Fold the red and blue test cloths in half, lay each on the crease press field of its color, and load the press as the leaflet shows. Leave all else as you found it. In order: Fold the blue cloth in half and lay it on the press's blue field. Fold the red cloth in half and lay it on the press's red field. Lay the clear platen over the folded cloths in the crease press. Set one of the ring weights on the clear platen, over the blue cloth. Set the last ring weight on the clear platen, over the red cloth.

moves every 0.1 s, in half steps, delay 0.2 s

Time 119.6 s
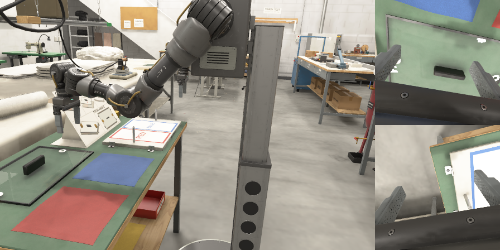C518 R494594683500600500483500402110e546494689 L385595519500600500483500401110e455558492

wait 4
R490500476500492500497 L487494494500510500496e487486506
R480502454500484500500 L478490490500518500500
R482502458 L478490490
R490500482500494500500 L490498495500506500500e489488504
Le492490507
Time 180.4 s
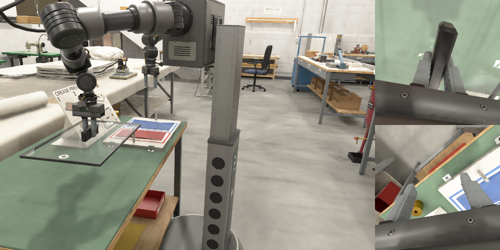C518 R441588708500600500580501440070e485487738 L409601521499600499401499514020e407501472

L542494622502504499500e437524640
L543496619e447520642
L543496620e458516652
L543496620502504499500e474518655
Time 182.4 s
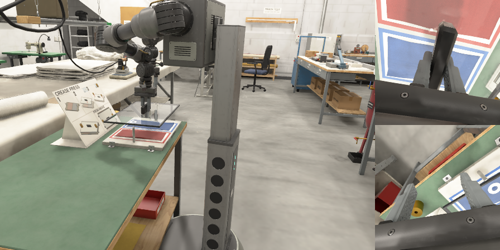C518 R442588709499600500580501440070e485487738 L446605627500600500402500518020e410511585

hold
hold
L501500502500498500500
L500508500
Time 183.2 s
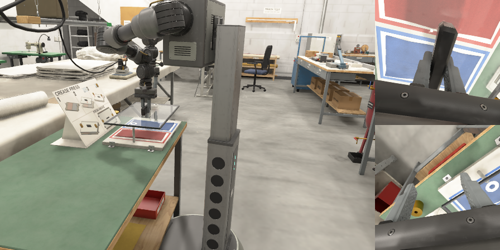C518 R442588708499600500580501440070e485487738 L445608627500600499401500517020e411514585

L500538500e509524500
L502546499e513532500
L501552497e515546495
L502548499e517552489
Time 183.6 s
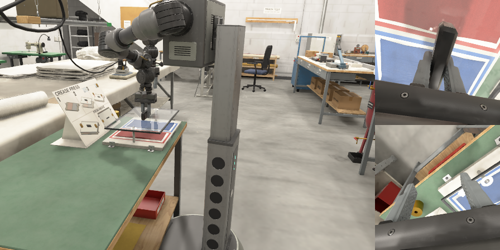C518 R442588708499600500580501440070e485487738 L445616627500600499402500517020e413520585

L500540500e515544490
L502530499e511526495
L501518497e506514499
L502506499e503506501
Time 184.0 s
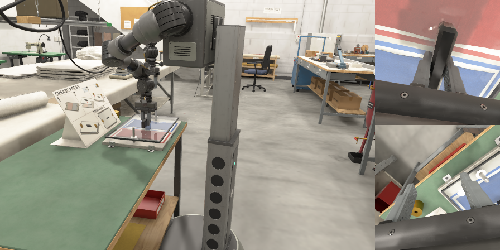C518 R442588708499600500580501440070e485487738 L446627627500600499402500518020e417529583

L501500497e504502503
L501508497500500500528e504500503
hold
hold
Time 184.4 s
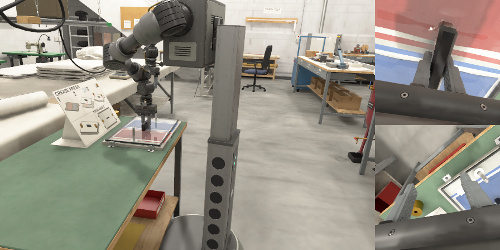C518 R442588708499600500580501440070e485487738 L446629627500600500402500517020e417529583

hold
hold
hold
hold
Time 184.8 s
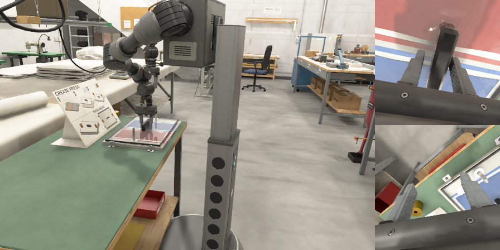C518 R442588708499600500580501440070e485487738 L446630627500600500402500517048e417530583

hold
hold
R478514493496504505500 L500472500
R452530486491508509503 L499446498
R427544476485512514500 L493424490
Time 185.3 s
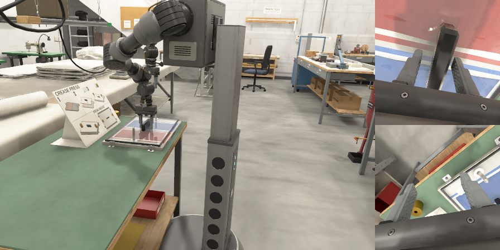C518 R442588708499600500580501440070e485488737 L446630627500600499402500517048e417529583

R411552471482514518500 L484422477500498500503
R401558470481518521500 L468428456
R396562468480518522505 L453442434500496500505e441446447
R396562468480518522500 L441460416499494498500e439452428
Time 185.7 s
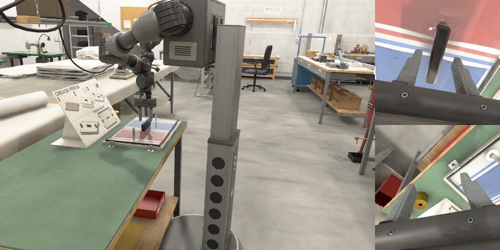C518 R427597704489599490574502433070e479497734 L444615624500600500401500517048e409520579

R397560470480518522507 L436470405499494498500e439458412
R397558470481518523500 L433474399499496498500
R402558471481518521500e465564457 L432474398500496500504
R416548476484514517500 L434476401500494500500
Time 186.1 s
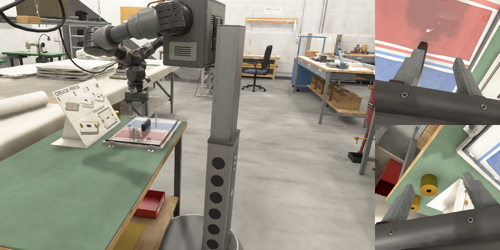C518 R407610698474594479565501424077e472510728 L432607607500600500401500513053e397511562

R434536480488512515500 L433476399498494501500
R462522488 L433476399497494499500
R486508494 L434474401500496500505e482462381
R498500501 L434474401500496500500
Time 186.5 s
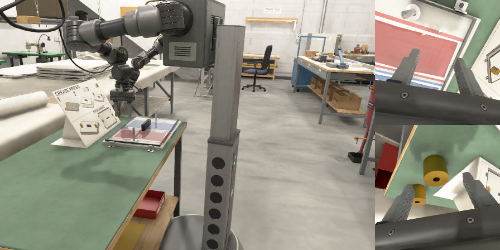C518 R391619693462588473558500418077e467519721 L419602588500600500400500510057e390506539

L434474401500494500500
L433474399
L431474400500494500504
L431474400500494500500e521464388
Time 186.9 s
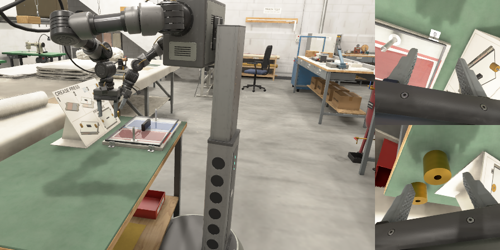C518 R390619693461588473557500418077e467520720 L406597568500600500400500506062e389499514

L434476401500494500503e526464401
L435474403498496501500
L438476408498496501500
L447480422500496500500
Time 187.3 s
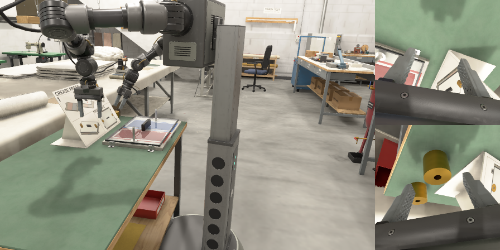C518 R390619693461588473557500418077e467519720 L392592548500600500400500503069e394492493

L457484437500496500500
L476490465
L491496487
R501500502498500501500
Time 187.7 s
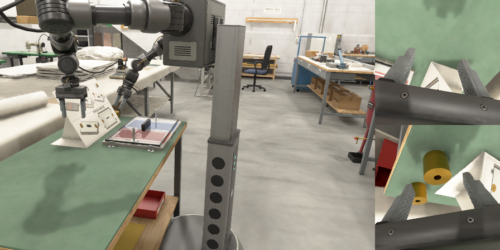C518 R390619693461588473557500418077e467520720 L382588534500600500400500500069e399489483

hold
hold
R493512495500500500497
R487526491
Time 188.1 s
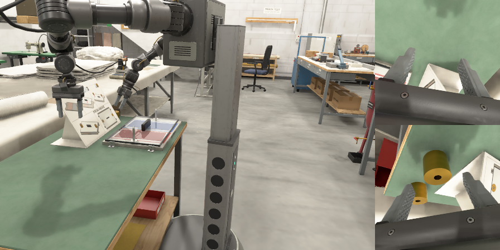C518 R390619693461588472557500418077e467520720 L382588533500600500400500500069e399489483

R481538485500502500500
R479544486
R478546484
R480544488
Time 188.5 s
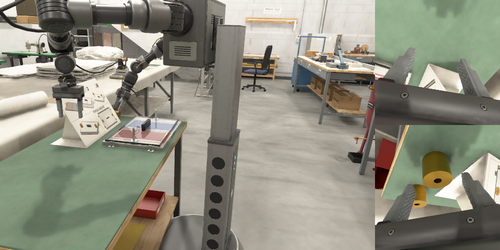C518 R388625691461588472557500418074e464525715 L382588533500600500400500500069e399489483

R483536489
R488530490
R493516495
hold
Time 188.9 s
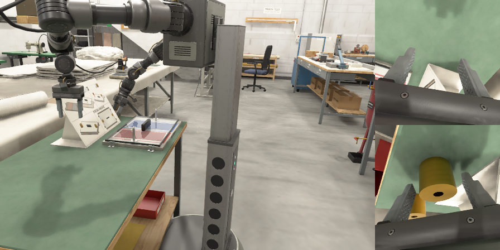C518 R384633689460588473557500418074e460531706 L382588533500600500400500500069e399489483

hold
R500500500500500500460
R500500500500500500460
R500500500500500500460
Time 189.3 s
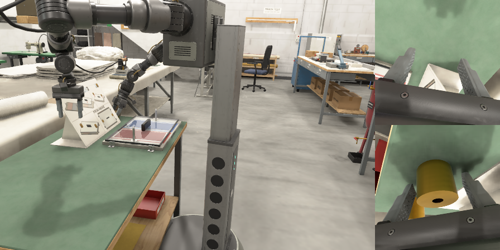C518 R383634688460588473557500418074e459532705 L382588533500600500400500500069e399489483

R500500500500500500460
R500500500500500500490
R500500500500500500490
R500500500500500500490
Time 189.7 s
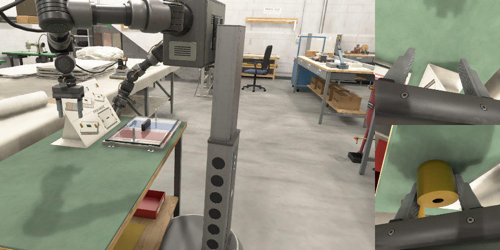C518 R383634688460588473557500418051e459532705 L382588533500600500400500500069e399489483

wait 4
R510480506
R522458511
R537434515
R554422509e546438582
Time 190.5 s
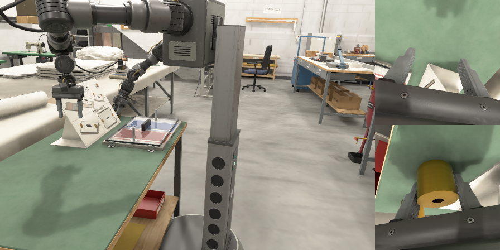C518 R385632689461588473556500417051e461530710 L381588533500600500400500500069e399489483

R575428498e559446580
R590442483e566454572
R604456470e572470562
R607462463e569476552
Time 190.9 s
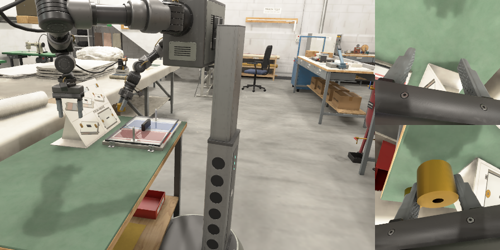C518 R399619689460588473556500417051e473520725 L382588533500600500400500500069e399489483

R612466461500498500500e570480545
R612466461e567482538
R612466461
R612468461
